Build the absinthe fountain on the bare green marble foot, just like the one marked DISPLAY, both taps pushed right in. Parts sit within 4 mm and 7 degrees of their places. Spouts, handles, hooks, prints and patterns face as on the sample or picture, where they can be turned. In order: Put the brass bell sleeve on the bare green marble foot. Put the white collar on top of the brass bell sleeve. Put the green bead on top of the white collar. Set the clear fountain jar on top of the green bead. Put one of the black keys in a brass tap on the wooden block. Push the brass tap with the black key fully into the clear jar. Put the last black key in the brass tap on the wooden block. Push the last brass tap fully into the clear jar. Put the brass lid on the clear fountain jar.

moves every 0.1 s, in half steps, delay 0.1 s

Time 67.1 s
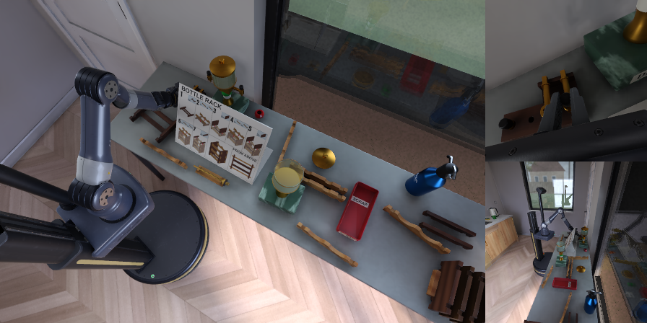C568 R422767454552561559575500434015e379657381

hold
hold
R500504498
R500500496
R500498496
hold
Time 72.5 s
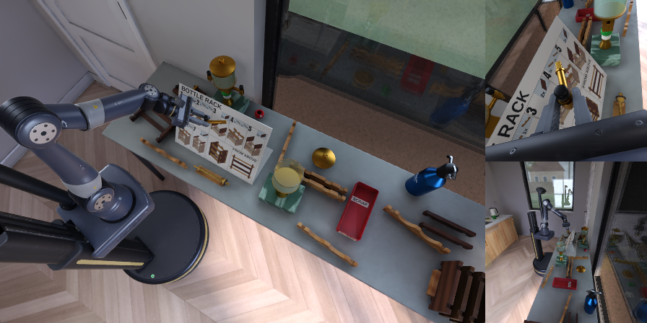C568 R458714377578562492490500401020e370626331

R567544427500520500500
R569544425500520500500
R569544427500518500500
R567544429500518498500
R569544429500520498500
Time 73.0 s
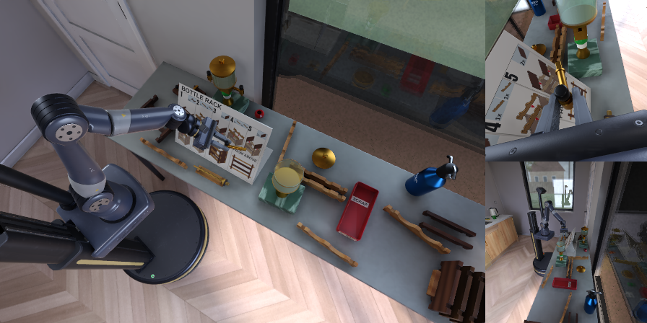C568 R477727357575562478472500404020e385630335

R573542433500520500500
R575538436500518500500
R576530446500516498500
R572520457500512498500
R555508471
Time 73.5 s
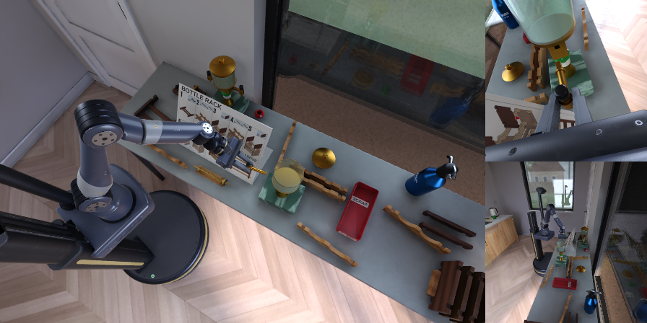C568 R497736341571562466457500410020e403639336

R533500484500502500500
R514498493
R504498498
hold
hold
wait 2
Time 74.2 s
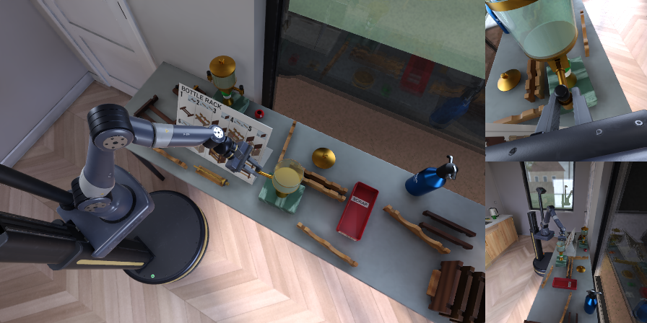C568 R502737339571562466456500410020e406641335

R498500502
hold
R498498500
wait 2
R506500496
R514500493
R518500491500498500500
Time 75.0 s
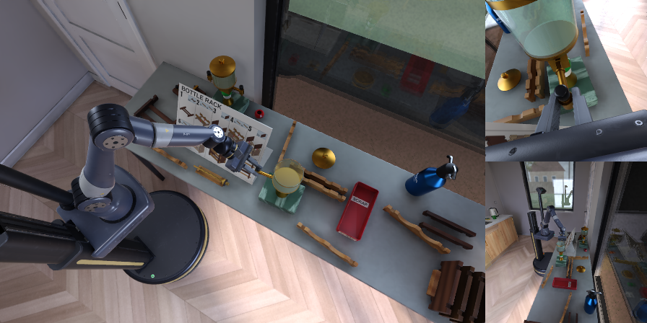C568 R503737339571562466456500410020e406642335

R516498491
R512498493
R510498496
R510496496
R512496493502500502500
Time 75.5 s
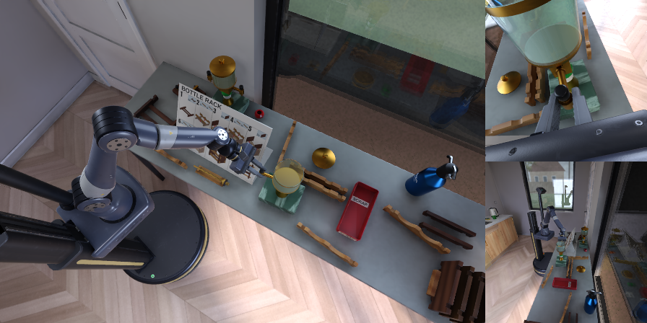C568 R506737337571562466457500410020e408642334

R514494493502500504500
R516494493502500504500
R520496491
R520498491
R518498491
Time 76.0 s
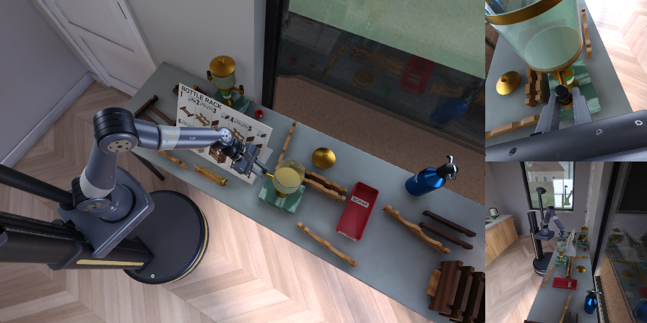C568 R509736336568565467456500410020e409643333

R514498493
R510500494
hold
hold
R504502498
R500504498498498496500
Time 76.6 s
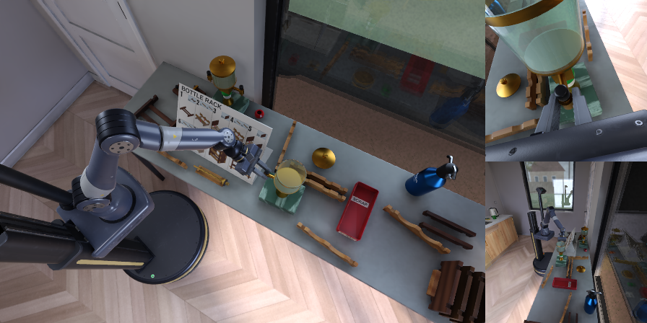C568 R510736335569565467456500410020e410643333

R500504500
R500502498498500496500
hold
R502500498
hold
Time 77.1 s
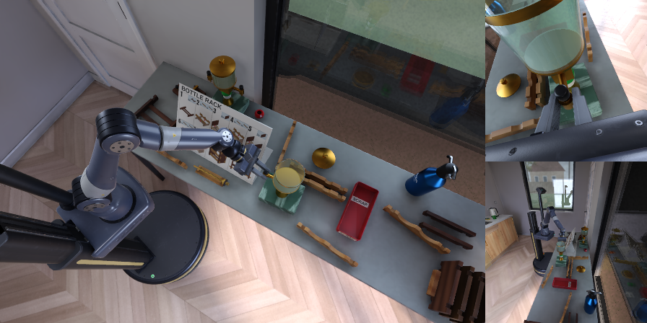C568 R510737336570563466457500410020e410643333

hold
R502500498500500498516
hold
hold
hold
R494494502
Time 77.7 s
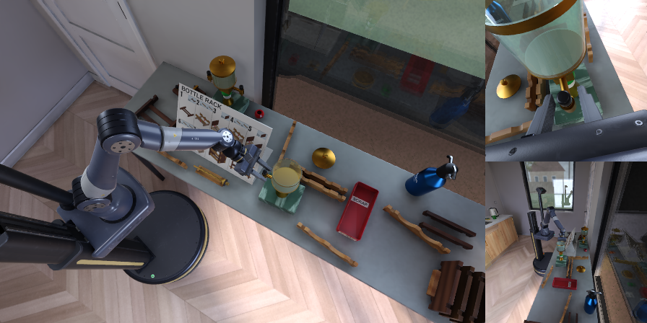C568 R510737335571562466457500410036e410644333

R486486505
R472474511
R457462520500498500500
R439460531500494500492
R424472542500488500500
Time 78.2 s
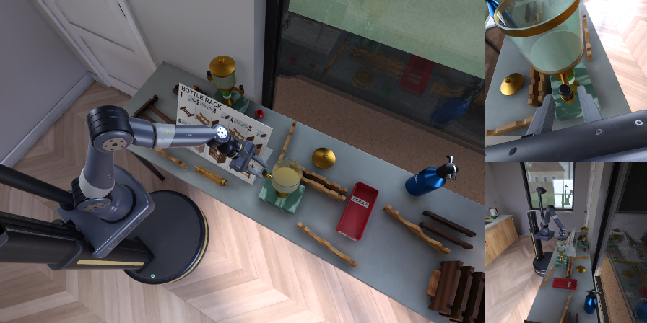C568 R503731339571562467458500409035e401637333

R416486548500484500500
R412496552500480500500
R410500554500480500500
R410500554500480502500
R408500554500478502500
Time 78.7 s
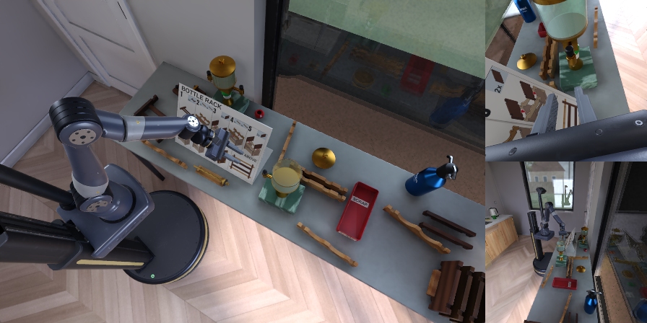C568 R479728353576562479473500404028e385630334

R408502554500478500500
R409502556500478500500
R410502556500478500500
R410500554502478500500
R408502554502478502500
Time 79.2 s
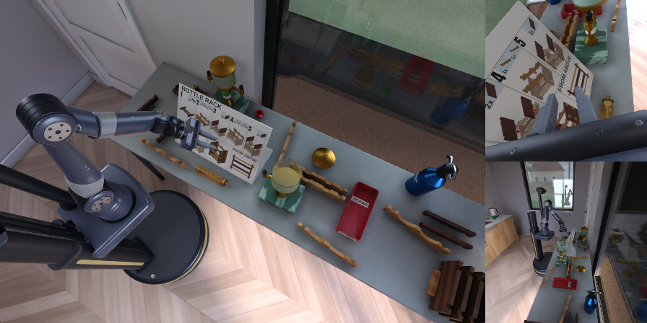C568 R454728369579561495494499400028e371626333

R410502554500478502500
R410502556500478500500
R413502560500478500500
R415504564500478502500
R419510568500476502500
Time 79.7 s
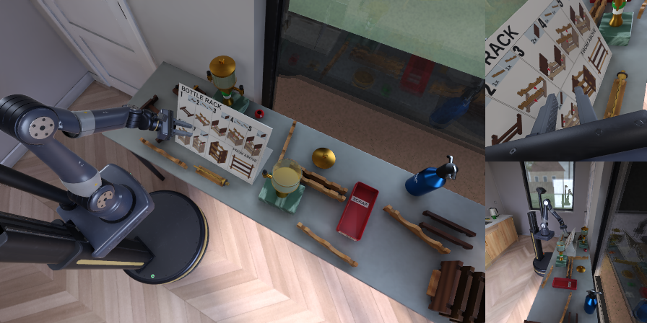C568 R430729385578561511515500401028e363625333

R421514574500476500500
R428518581500476500500
R436522587500474502500
R444524591500474502500
R450528594500474500500
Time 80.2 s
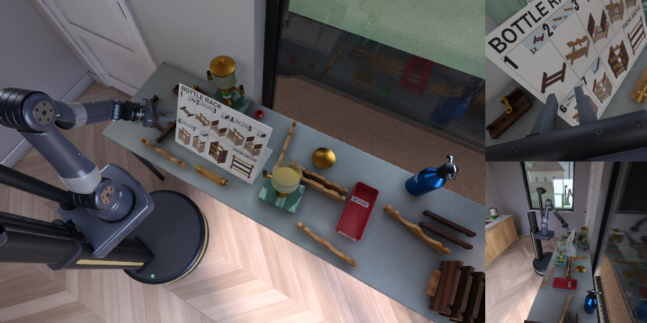C568 R410733407573562528537499407028e359628344

R458532596502476500500
R466534596502476502500
R474536597500476502500
R483538599500478500500
R487540599502478500500
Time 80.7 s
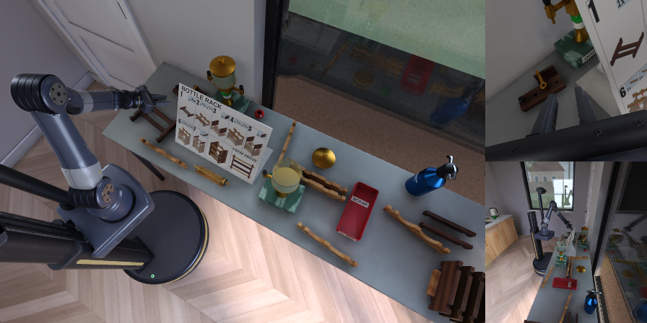C568 R400743433565562544556499417028e359637363

R487542599502478500500
R489542599502478500500
R488540597500478502500
R494544586500480502500
R499548572502484500500
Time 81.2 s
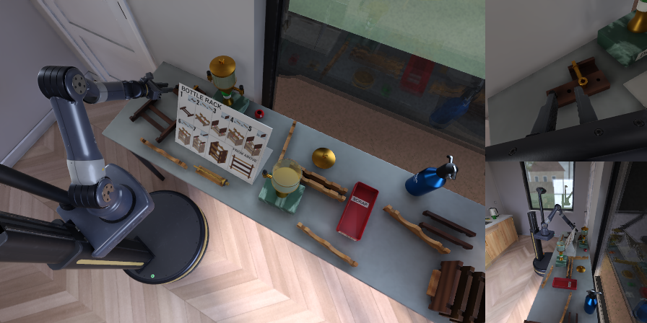C568 R396755461555562556572499430028e361651380

R504544552502490500500
R507534530
R508518510500498500500
R504508502
hold
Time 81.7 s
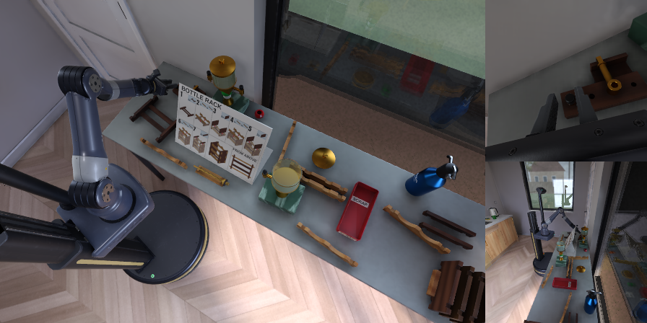C568 R397764471551562559576499435028e363659386

hold
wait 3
R502496496
hold
R502498496
hold
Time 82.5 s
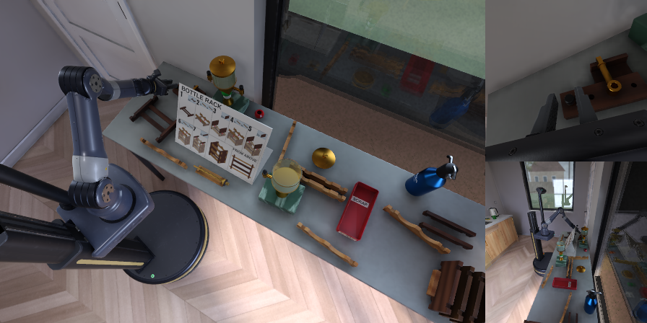C568 R397764470551562559576499435028e363659386

hold
R504506500502500500500
R506516502
R508528506
R508534508
R508530508
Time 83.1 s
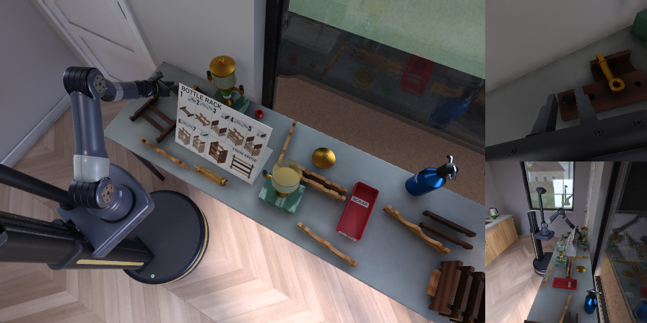C568 R399770472551562560576500435028e364664389

R506520504
R502508500
hold
hold
R500498498500500500472
hold
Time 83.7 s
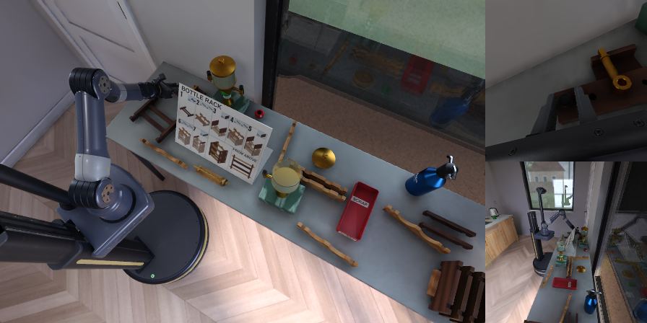C568 R400773473551562560576500435028e365666391

hold
hold
hold
hold
R500486498
R500474498
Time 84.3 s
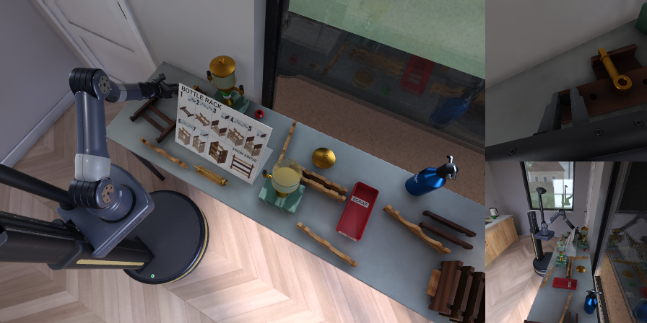C568 R400771473551562560576500435016e365666391

R500460498
R502454496
R508454492
R515462485
R521476481
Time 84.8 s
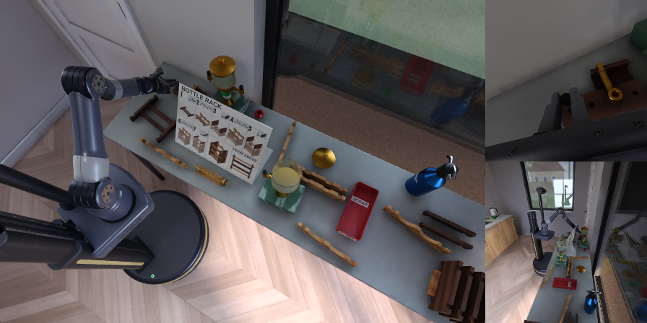C568 R401762471551562560576500435016e365658385

R521490479
R513498485
hold
hold
R512498489
R523498481
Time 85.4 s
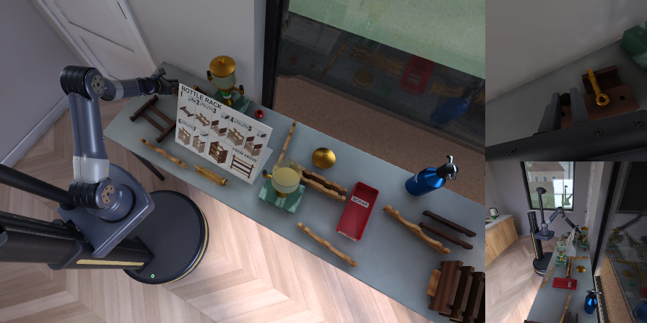C568 R404761469551562560576500435016e367656383

R535498470
R540500464
R537502468
R529506475
R517512485
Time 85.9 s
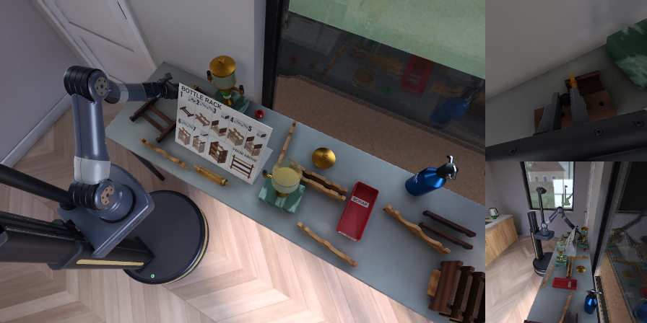C568 R414762461551562560576500435016e373655381

R506516494
R500516498
R500516498
R502516498
R502516498
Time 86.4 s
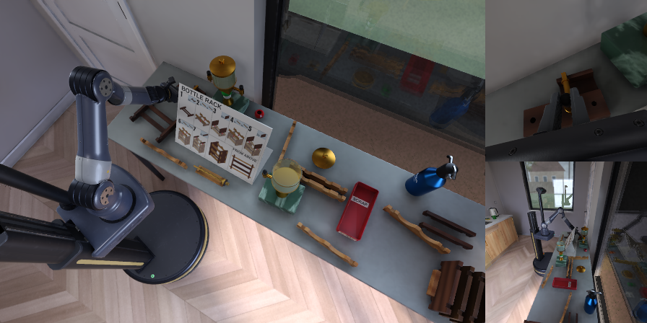C568 R415766461552561560576500435016e374658383

R502516500
R500512500500500502500
R500510498
hold
R500504496
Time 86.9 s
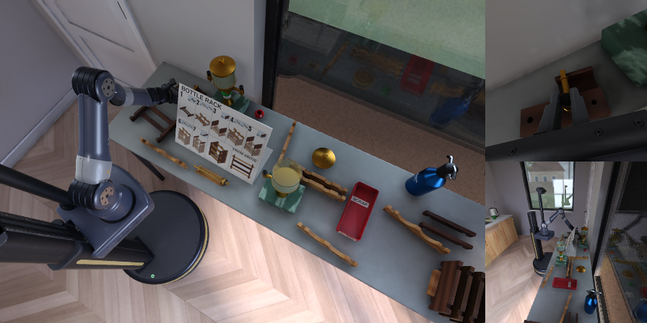C568 R415767461552561560576500435016e374659384

R498500496
R498498496
hold
hold
R500498498500500500512
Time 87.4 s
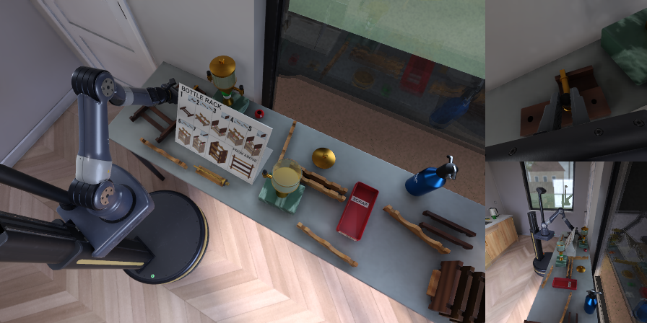C568 R415767460551562560576500435016e374658383

hold
hold
hold
R502500498
R502510498
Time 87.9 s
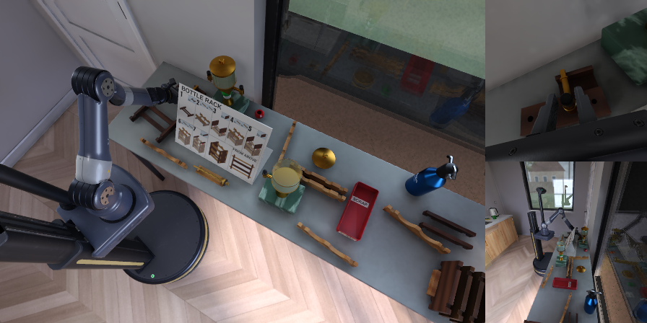C568 R415767461551562560576500435028e374658383

R500522496
R500526496
R500524498
R500514498
hold
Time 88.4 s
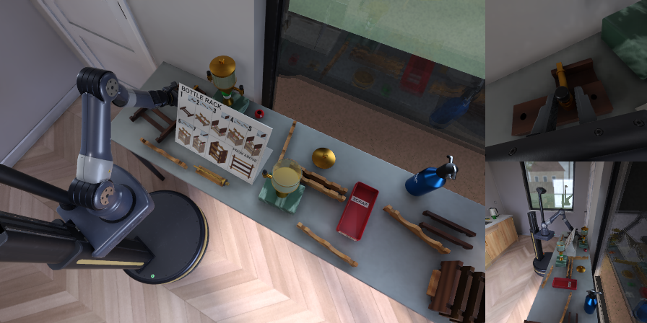C568 R415773460551562560576500435028e375663386

hold
R500498498502500500472
hold
R500500496500500500500
hold
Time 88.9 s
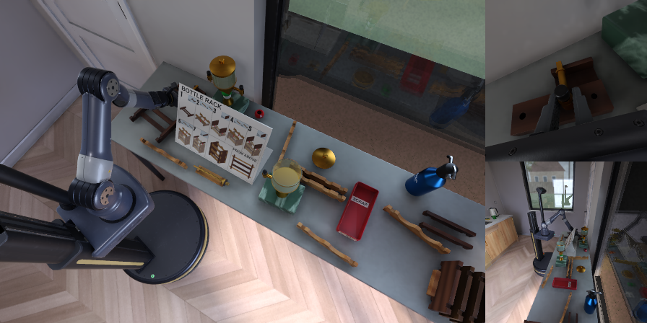C568 R415773460551561560576500435020e375663387

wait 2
R500486498
R500474498
R502458498
R500448494
R495432476498500500500
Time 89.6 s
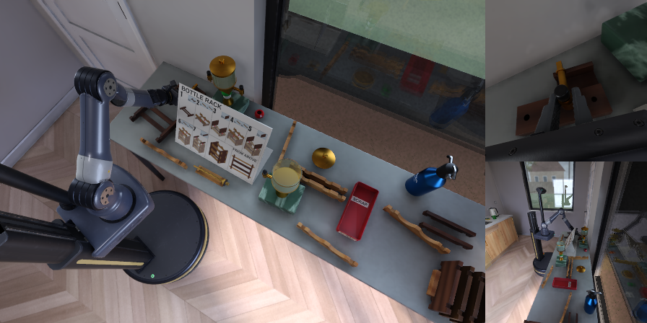C568 R415767460551561560576500435020e374657382

R488422459496500500500
R485414445
R483412439498500500500
R481410441498496502500
R482410447500490504500
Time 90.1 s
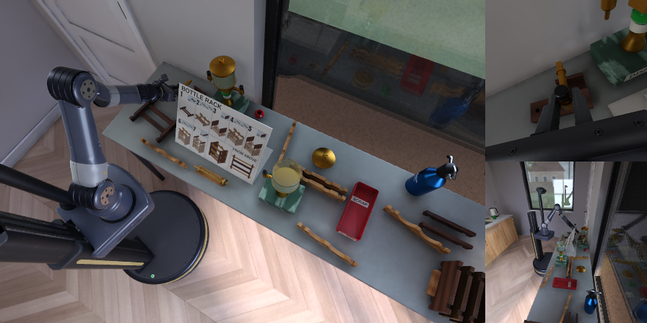C568 R410743447550563559577499436020e368638363

R484414455502478508500
R486424467504470510500
R489438478504468506500
R491458484502470502500
R493458488504470504500
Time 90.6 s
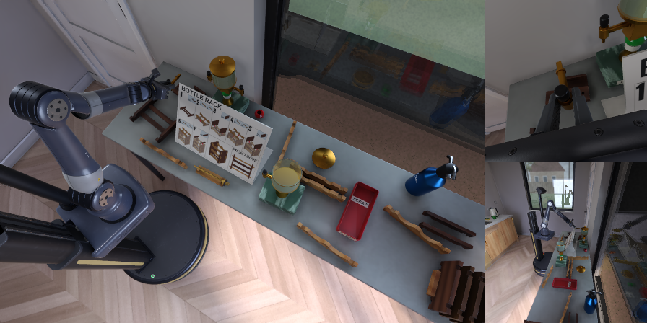C568 R407726439532564570589504455020e366628341

R492452490508470508500
R492450490511470512500
R492450490511468514500
R492454490510468510500
R492458492508466504500
